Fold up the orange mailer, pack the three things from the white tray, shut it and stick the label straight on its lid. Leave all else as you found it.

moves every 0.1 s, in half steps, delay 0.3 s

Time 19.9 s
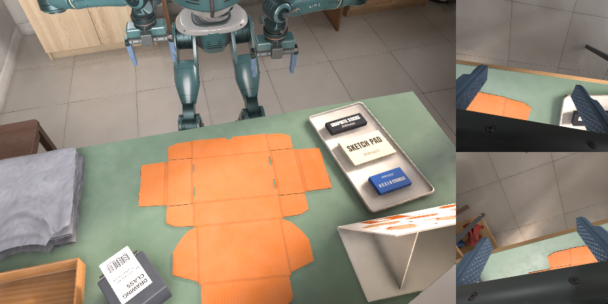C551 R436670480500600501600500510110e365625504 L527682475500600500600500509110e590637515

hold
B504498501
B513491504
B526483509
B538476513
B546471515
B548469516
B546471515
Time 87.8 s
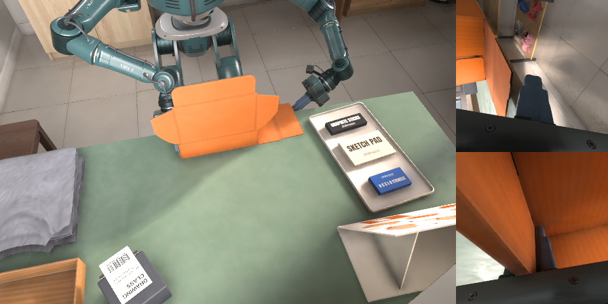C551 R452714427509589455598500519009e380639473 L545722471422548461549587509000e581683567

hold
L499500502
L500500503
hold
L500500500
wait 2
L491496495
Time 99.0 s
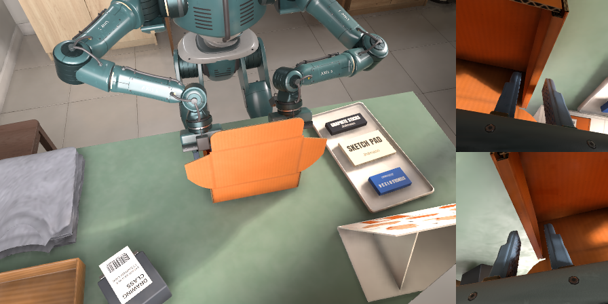C551 R476698396509589456599498517036e400627429 L535697406507588454599500516034e596660469

R462460501563532457500 L553496516517546491540
R463458499561532456500 L553498516515548491540
R464456498561532456500 L553498516515548491500e532470537
R468454496563532457500 L556498515516546492500
R475452491563532457500 L561500516517546491500
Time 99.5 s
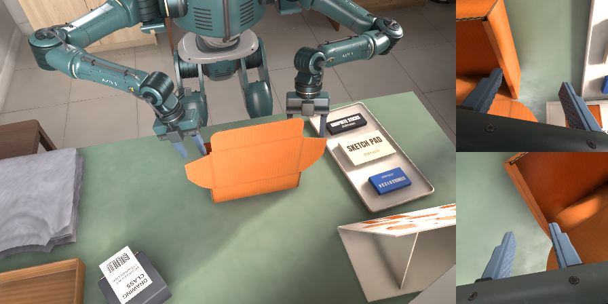C551 R466683399535594497592465482044e382626440 L547690413499593464597493478083e608651479

R485452483561532456500 L565504514517548491500
R494450475561532456500 L570506514515548491500
R506448466562530459500 L577512511515546491500
R517446455562530459500e525542484 L581516512516546489500
R524444445561532456500e532562482 L585520510517548491500
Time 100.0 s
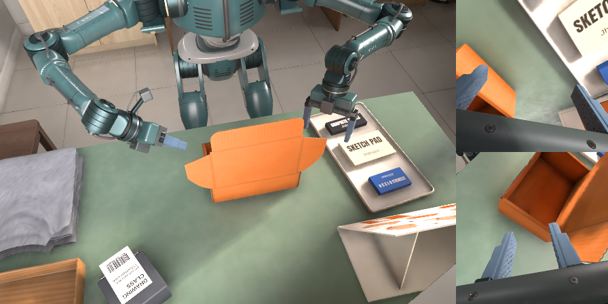C551 R460671397568569525567456440044e378631443 L561690417495597478581491442110e613646486

R527448442561532456500e535572484 L590522508515548491500
R529446439561532456500e536574490 L591524509515548491500
R524454445554528463500e532566494 L578518507513540493500
R513474467531516479500e520542500 L543510503509522495500
Re506514502 L513502500502508497500
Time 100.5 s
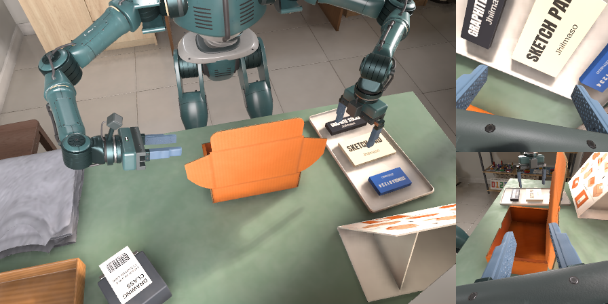C551 R464657385594522527532481407044e385644439 L583694419497600494549496413110e616644492

hold
hold
hold
hold
hold
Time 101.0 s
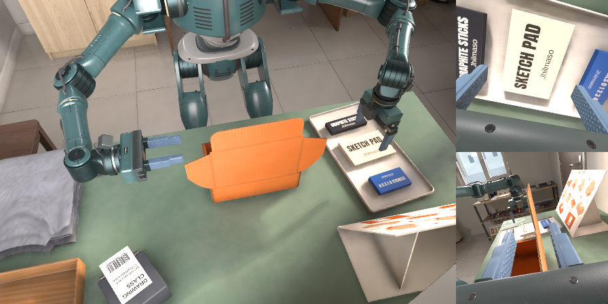C551 R467650377598500518518501402044e389653438 L593696420500600500531500405110e616643492

R502500501
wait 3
L500530500
L498560499
L497572500
L497560500500498500500
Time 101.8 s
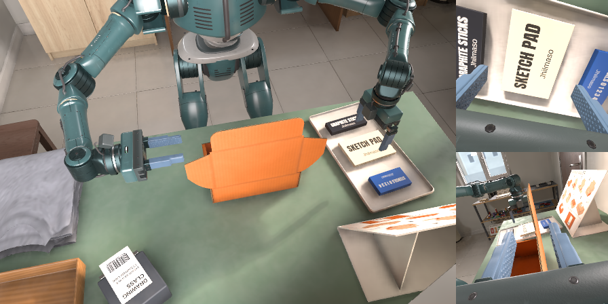C551 R467650377598500518518501402044e389653438 L593696420500600500532500405110e616643492

L500546500
L500534500
L500520500
hold
hold
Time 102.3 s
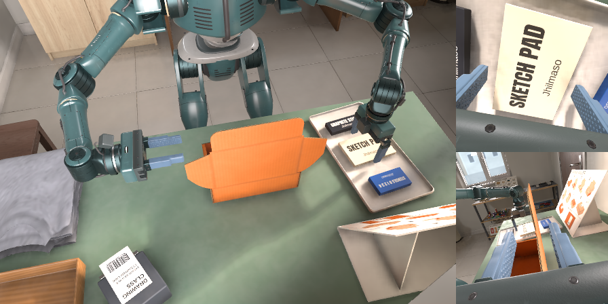C551 R467650377598500518518501402044e389653438 L593712420500600500533500405110e615649492

L500498500500500500460
L500498500500500500460
L500500500500500500460
L500500500500500500460
L500500500500500500490
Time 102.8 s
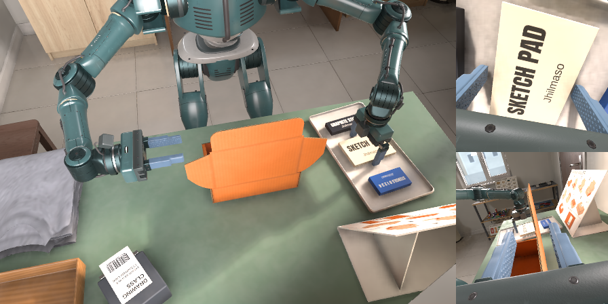C551 R467650377598500518518501402044e389653438 L593714420500600500532500405105e615649492

L500500500500500500490
L500500500500500500490
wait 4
L496452499
L484408498500502500500
L451400495498504499500e501468483
L418426495500508500500
L395444492500510500500
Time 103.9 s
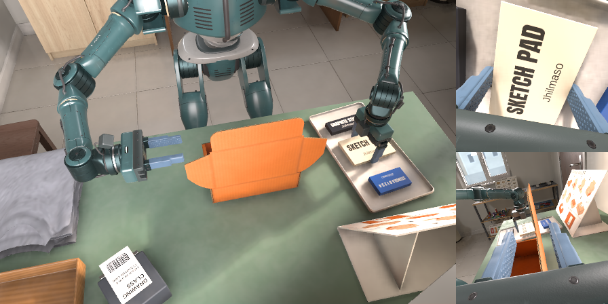C551 R467651377598500518518501402044e389653438 L592711420500600500532500405094e615648492

L385452490502510501500
L381464487502508501500
L379474483500508500500
L379486477500506500500
L377496473500504500500e432500420
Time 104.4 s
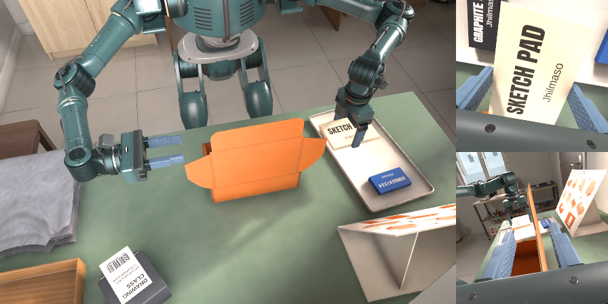C551 R467650377598500518518501402044e389653438 L568690418500600500525500403094e609644478

L378502472500504500500
L376504471499504502500
L376504471499504502500
L376504471
L376504471500504500500
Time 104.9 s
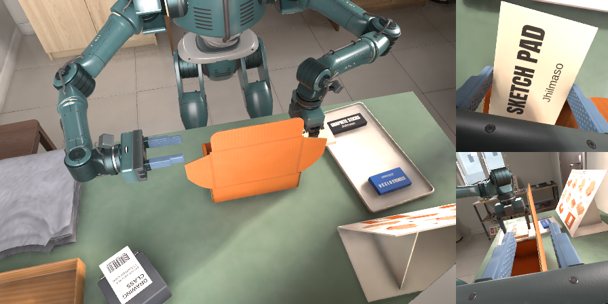C551 R467650377598500518518501402044e389653438 L536688412501600500521500402094e591646459

L385504472
L428502482
L473500492497502500500
hold
hold
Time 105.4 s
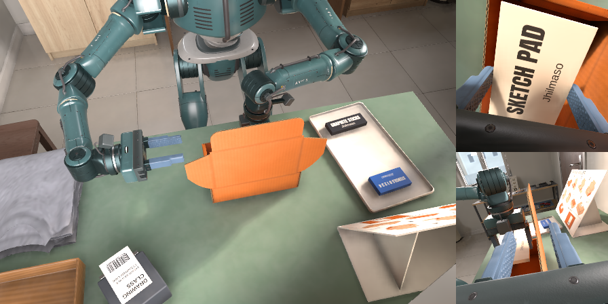C551 R467651377598500518518501402044e389653438 L505689406501600501518501402094e566646446

hold
hold
L501538498
L502578497500498500500
L504598495e497542510
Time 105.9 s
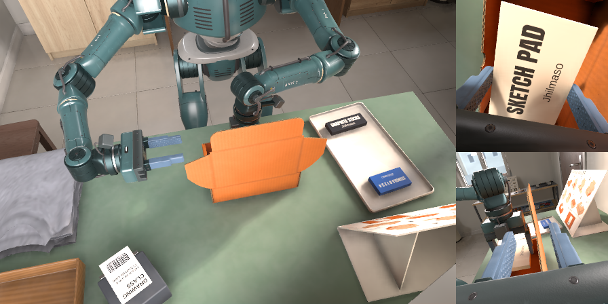C551 R467650377598500518518501402044e389653438 L504689405500600500517500402094e566646446

L504592495e497536510
L502572497e497528508
L500550500500500500511
L498524499
hold
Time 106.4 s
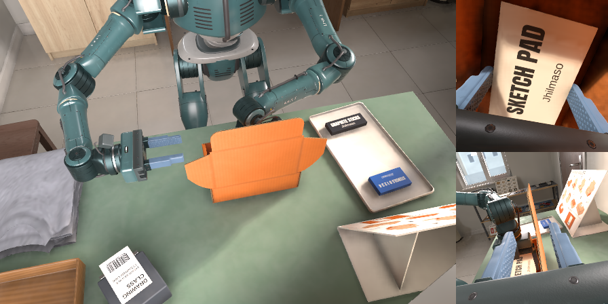C551 R467650377598500518518501402044e389652438 L505709404500600500518500402094e566653448

hold
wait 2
L502448501
L502398504500500500471
L508378506
L523398510
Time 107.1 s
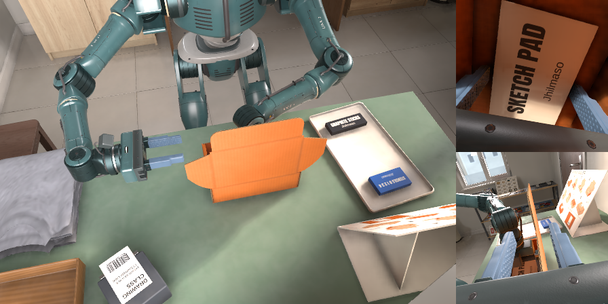C551 R467650377598500518518501402044e389653438 L504714404500600500518500402105e565656449

L561434516500498500500
R500500500 L596470523500496500500e587484534
L618494530502494501500
L622500531502494501500
L625502531501494498500
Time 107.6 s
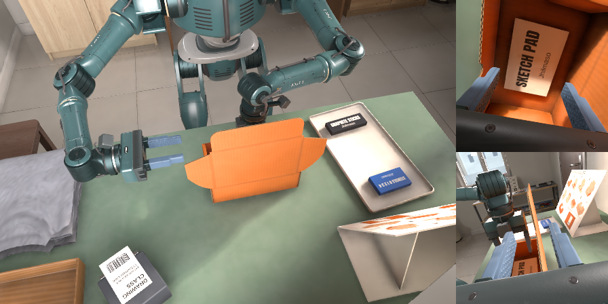C551 R467651377598500518518501402044e389653438 L513689407500600499519499402076e577646450

L624502529501496498500
L623502527501496498500
L622504518500496500500
L617508499500494500500
L612512475
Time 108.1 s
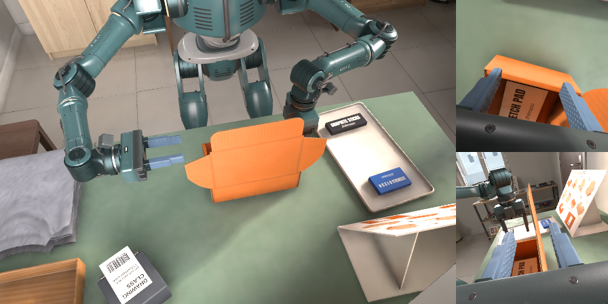C551 R467650377598500518518501402044e389653438 L542689413500600499523499403076e597646464

L609514453501496498500
L606518438501496498500e496490492
L603520428500496500500e485490476
L603518425498496499500
L598520429498496499500
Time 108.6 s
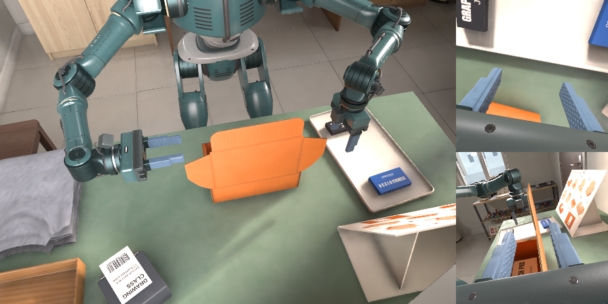C551 R467650377598500518518501402044e389653438 L572691410500600500527500404076e608645477

L591516434498496499500
L563512455
L527504478
hold
hold
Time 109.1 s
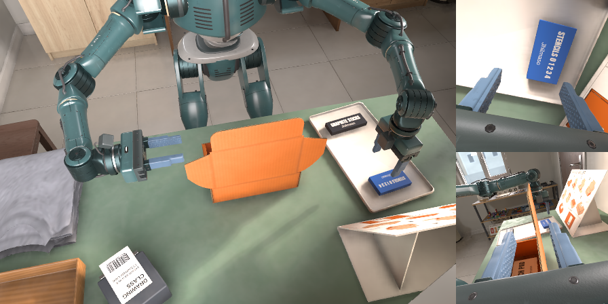C551 R467651377598500518518501402044e389653438 L598696392499600500531501405076e601643467

hold
L500502500
L500510500
L502538501
L503562500
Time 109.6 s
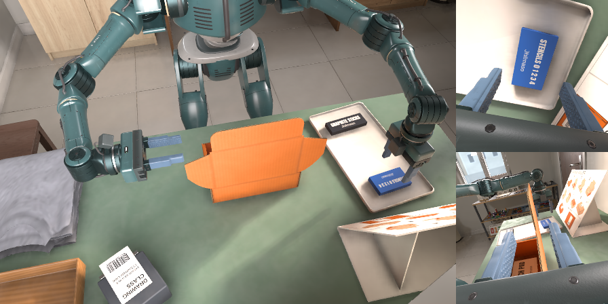C551 R467650377598500518518501402044e389652438 L602696389500600500531500405076e599642465

L503570500
L503560500
L502546501
L500532500
L500516500
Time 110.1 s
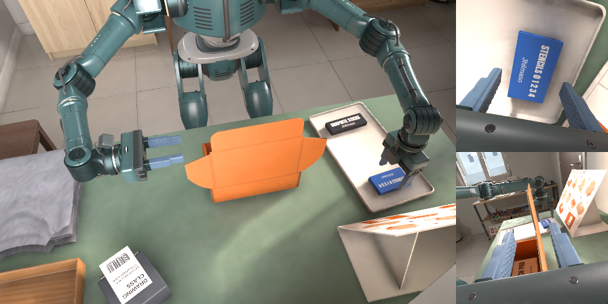C551 R467651377598500518518501402044e389652438 L602707389500600500531500405076e597647465

hold
L500500500500500500460
L500500500500500500460
L500500500500500500460
L500500500500500500460
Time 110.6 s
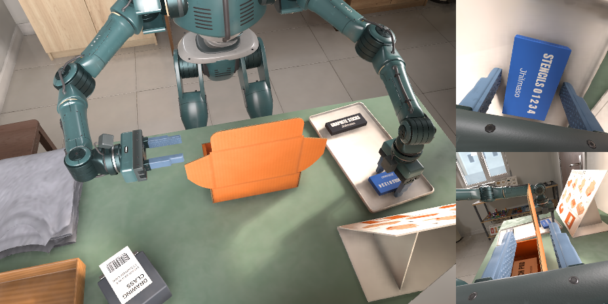C551 R467650377598500518518501402044e389652438 L602714389500600500531500405076e596650464

L500500500500500500490
L500500500500500500490
L500500500500500500490
L500500500500500500490
hold
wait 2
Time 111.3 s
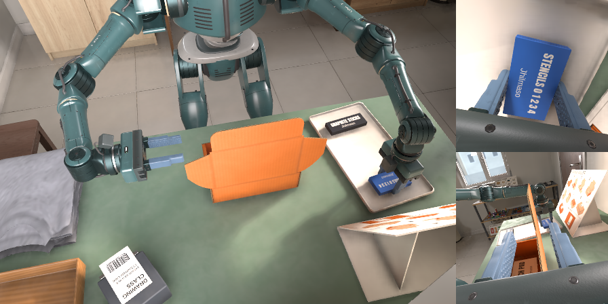C551 R467650377598500518518501402044e389652438 L602714389500600500531500405056e596650464

hold
L495452504
L485408509e529460515
L457406530500502500500e543460533
L426438554502504501500e543484543
L406460567502506501500e537498546
L397464572502506501500e528498536
L393468574502506501500
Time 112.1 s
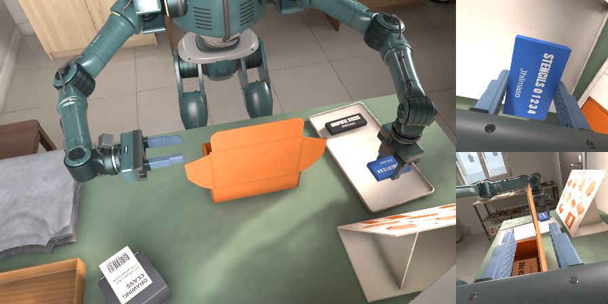C551 R467651377598500518518501402044e389653438 L596699394500600499530499405056e601644468

L392470571502506501500
L391474557502506501500
L385480538502506501500
L377490512
L376498491502504501500
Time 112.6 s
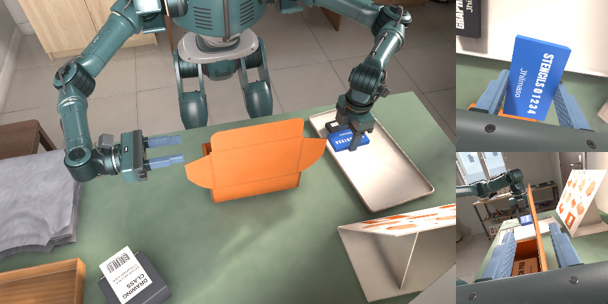C551 R467650377598500518518501402044e389652438 L570690412501600499525499403056e608644477

L374502477e427506424
L372504470500504500500e417500424
L370504469
L373504468499504502500
L373504468499504502500
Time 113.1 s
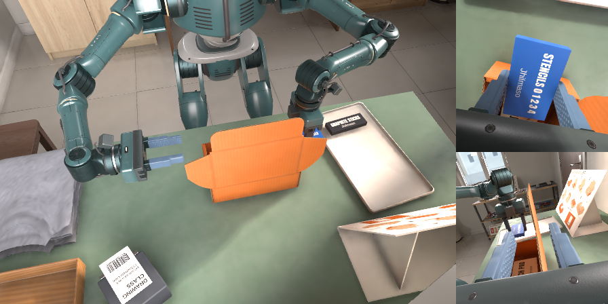C551 R467651377598500518518501402044e389653438 L535689412500600500521500402056e592646460

L381504471
L423502482498502499500
L473500492
hold
hold
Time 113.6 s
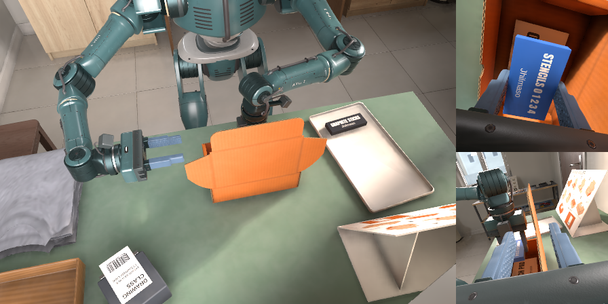C551 R467651377598500518518501402044e389652438 L505690405501600500518500402056e567646447

hold
hold
L501536498
L501572498
L501588498
L501578498
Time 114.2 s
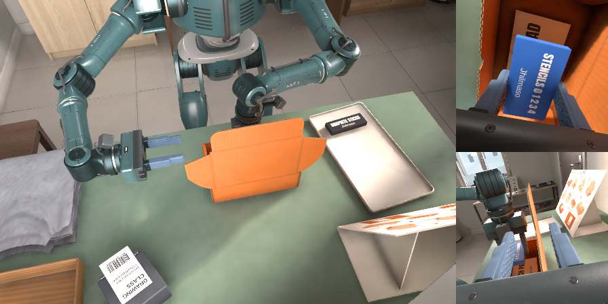C551 R467650377598500518518501402044e389652438 L505690405500600500518500402056e567646447

L501560498
L500542500500500500512e499512504
L500522500
hold
hold
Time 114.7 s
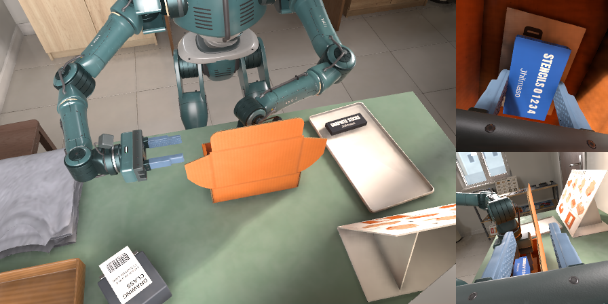C551 R467650377598500518518501402044e389653438 L505708404501600500518500402056e566655449

hold
hold
L499446502
L502396504500500500495
L519384512
L545414524500498500500
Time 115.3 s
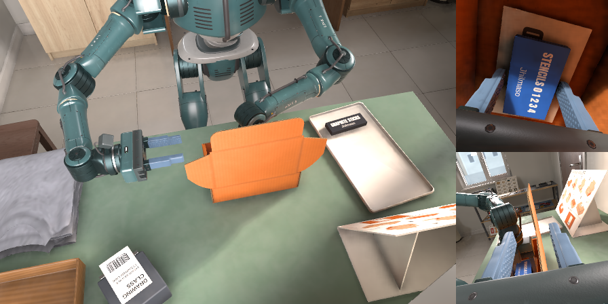C551 R467651377598500518518501402044e389652438 L505711404501600500518500402068e566655449

L578452537500496500500
L606482549502496501500
L621500555502496501500e610500567
L623502557500494500500e607496577
L622502558501494498500e598494586
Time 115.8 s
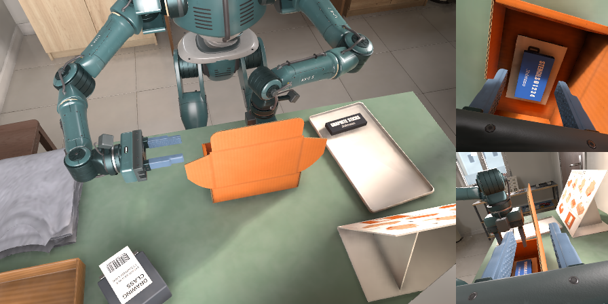C551 R467651377598500518518501402044e389652438 L517689410500600499520499402063e576647450

L622504558503494500500e591494595
L622506558
L621510560501496498500
L614518565501494498500
L610526570500492500500
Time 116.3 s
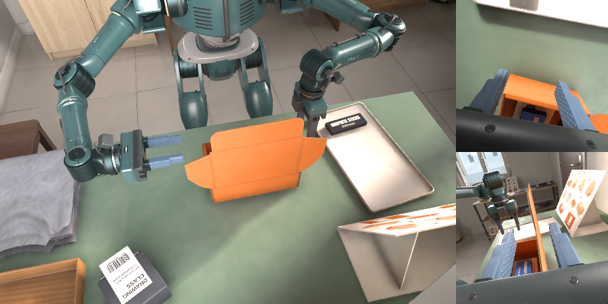C551 R467650377598500518518501402044e389652438 L549689424500600500525500403063e603646471

L609532571500492500500
L600530567501494498500
L563520543
L522508517
hold
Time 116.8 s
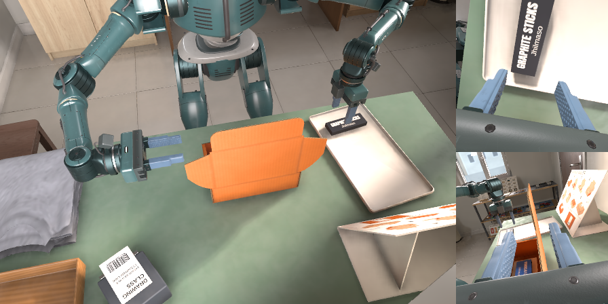C551 R467650377598500518518501402044e389652438 L581696443500600500531499405063e621640507

hold
L498530499
L498560499
L500570500
L500562500
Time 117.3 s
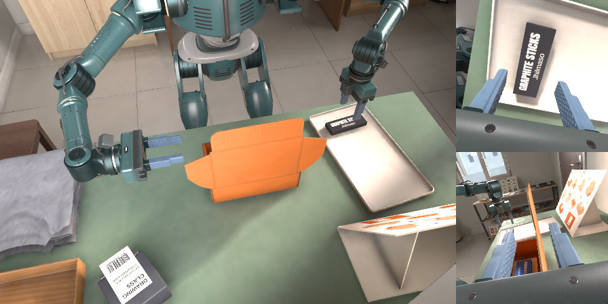C551 R467650377598500518518501402044e389652438 L584699445500600500531500405063e621640511

L500548500
L500536500
L500518500
hold
hold
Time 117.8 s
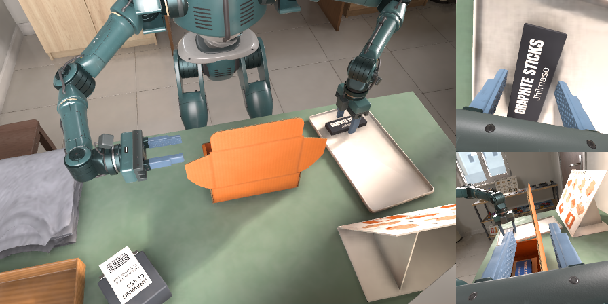C551 R467650377598500518518501402044e389652438 L584714445500600500531500405063e620644509

L500502500500500500460
L500502500500500500460
L500502500500500500460
L500502500500500500460
L500502500500500500490
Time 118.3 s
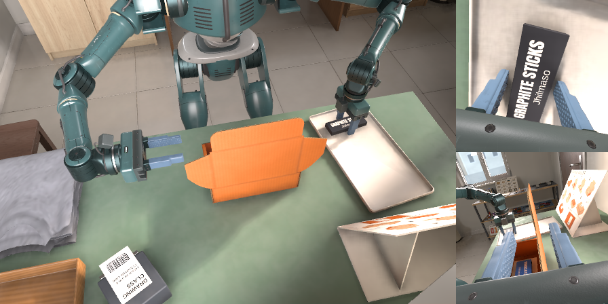C551 R467650377598500518518501402044e389652438 L584714445500600500531500405051e620644509

L500502500500500500490
L501502498500500500490
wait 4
L497454498
L489410491
L462402474500504500500e496486462
L434424454502508501500e486500423
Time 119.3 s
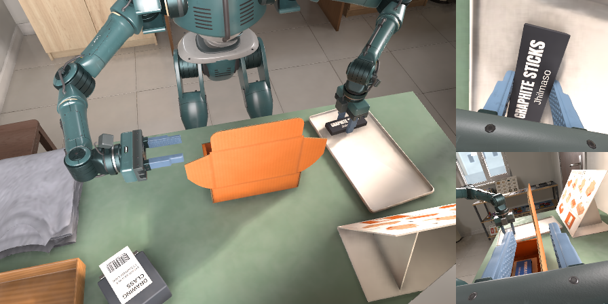C551 R467651377598500518518501402044e389653438 L583712445500600500531500405044e620644510

L415442440502508501500
L406450435500508500500
L401464439500508500500
L395476442500506500500
L391488444499504502500
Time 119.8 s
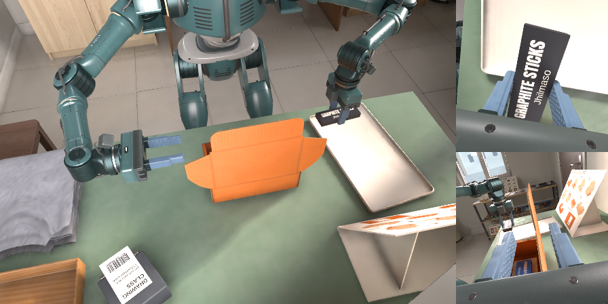C551 R467650377598500518518501402044e389652438 L567692434500600500526500403044e616644491

L387498446497504500500
L386504448
L386504448500504500500e412502417
L385504447e409494425
L385504447499504502500e403494433
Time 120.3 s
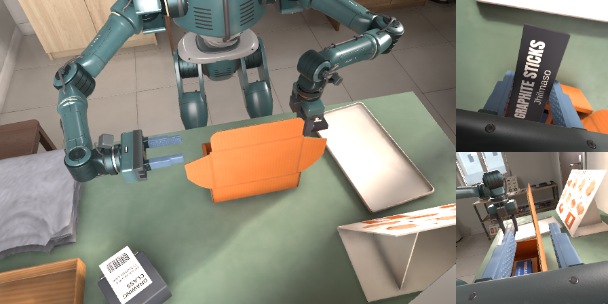C551 R467650377598500518518501402044e389652438 L541689421500600500522500402044e602647469

L386504448e394500441
L394504451497502500500e395498452
L433502469497502500500e437494474
L475500486
hold
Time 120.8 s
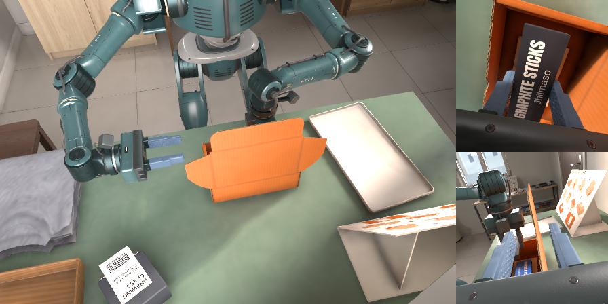C551 R467650377598500518518501402044e389652438 L508690407500600501519501402044e570647448

hold
L501532498
L502562497
L502572497
L501560498
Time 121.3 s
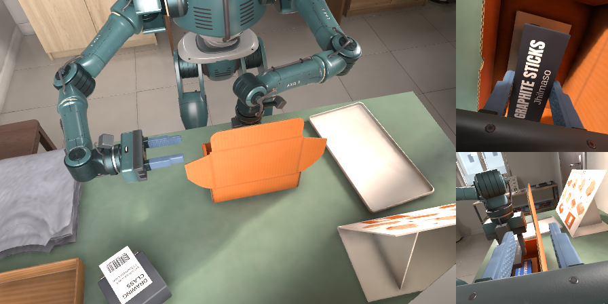C551 R467650377598500518518501402044e389652438 L505692405500600499518499402044e567647447

L500548500
L500536500500500500511
L501520498
hold
L500500500
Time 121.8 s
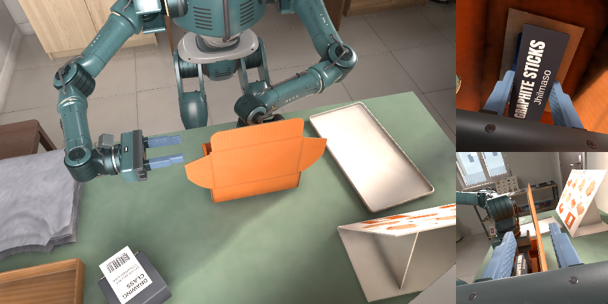C551 R467650377598500518518501402044e389652438 L505706404500600500518500402044e567653448

hold
hold
L500448503
R502500501500502500496 L504402505500500503500
R508498503e503510500 L525396509497500513500
R515498504500500500500e510516497 L553428516496500525500
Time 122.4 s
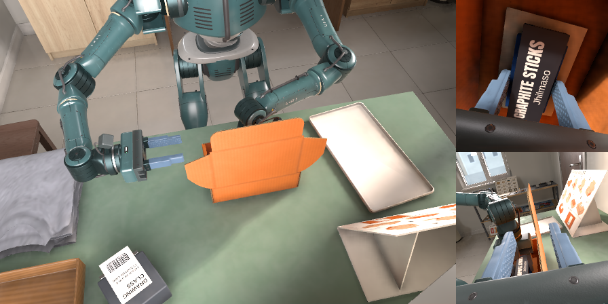C551 R467651377598500518518501402044e389653438 L505705405500600500518500402055e567653448

R525498504e515520497 L583456521494500538500
R529498505e515518497 L600472524492500550500
R532498504e519520495 L608480527491500554500
R534496506503498500500e521520496 L612480525491500554500
R541496509e525522494 L608476517489500557500
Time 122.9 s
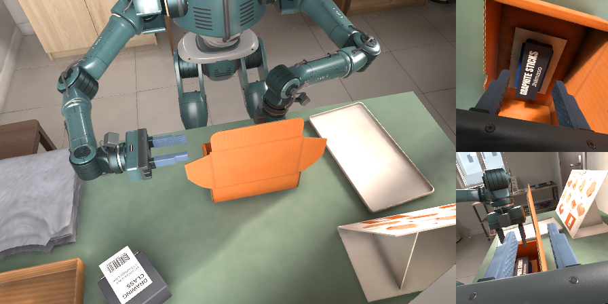C551 R472650378598500518518500402040e391656438 L521687409474596495518500402055e590651460

R551498509e529524495 L605472505488500561500
R564500512e535526494 L601470490489500567500
R573500513500500500460 L598468471489498570500
R561500512 L581472447491498558500
R542500507 L561482423492500540500
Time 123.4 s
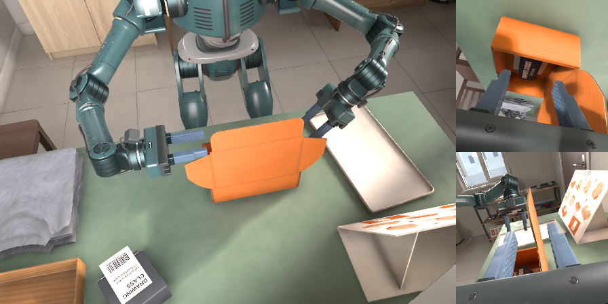C551 R484649380598500519519502402040e398662437 L549680411428569488518501402055e611657489

R519500502 L535492406495500519500
L517498399498500506500
L497500405
L475502418
L446502439e450472437
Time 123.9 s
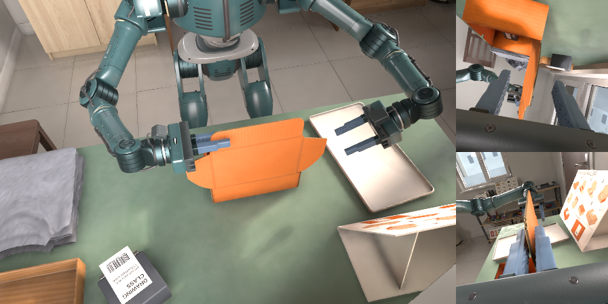C551 R494649382598500519519502402003e403664435 L564676391410541484519501402055e601659475

L421502462
L425500483
L458500496
L488500499
hold
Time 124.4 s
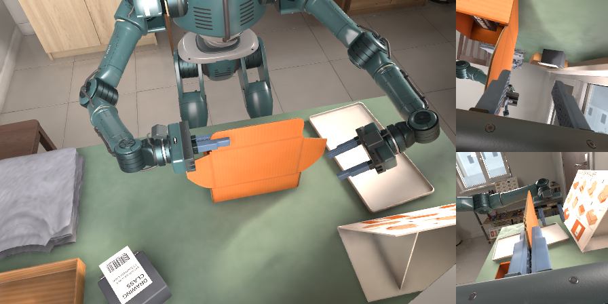C551 R493649382598500519519502402002e403663436 L552676378411542484518501402055e591655462

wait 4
R497500500
hold
hold
hold
L492496530500502500500
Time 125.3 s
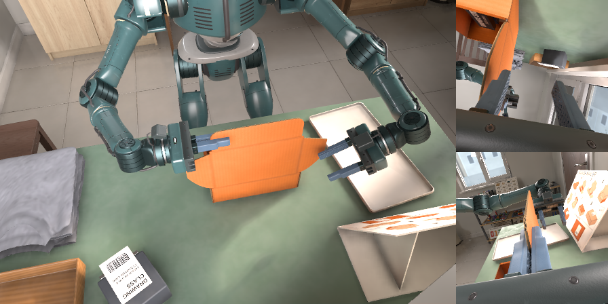C551 R493649382598500518518502402002e402664436 L549676378411542484518501402055e590656462

L482494557500504500500
L467496563
L449496547
L431498525
L421500505e488510493
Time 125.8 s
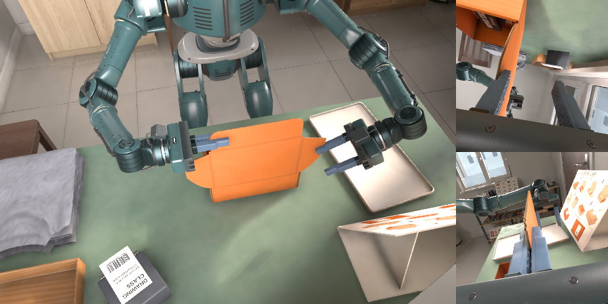C551 R493649383598500520520502402002e403663435 L547675385411543485517501402055e596661470

R506500499 L419502491e477508480
L425500483502500501460e474504475
L452500483502500501460
L481498488499500502460
L498500493499498502460
